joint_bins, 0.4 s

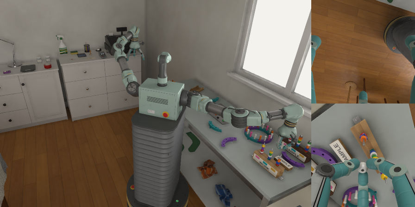R joints 80 129 -72 60 -136 129 -10, -88 -780 189, 0 1 -100, 25 97 1, 15, tips 0 -15 147, 13 7 147, -14 8 147. L joints 141 42 -128 61 -111 138 -131, 497 414 399, 0 0 -100, 0 -100 0, 142, tips 0 82 147, 71 -41 147, -71 -41 147. Torso joints 319. Base. Camera -1323 -427 1044, 82 29 -49, 34 -94 2

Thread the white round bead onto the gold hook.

132 130 123 122 129 121 125 1 128 128 128 128 128 128 128 128 128 128 128 128 128 128 128 128 255 128 128 128 128 128 128 128 128 128 128 128 128 128
